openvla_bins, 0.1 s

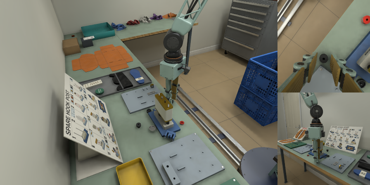R 186 30 940, 9 79 61, -63 52 -58, 38. Base. Camera 647, -8 -79 -61

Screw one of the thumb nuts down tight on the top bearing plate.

128 129 129 128 128 128 54 128 128 128
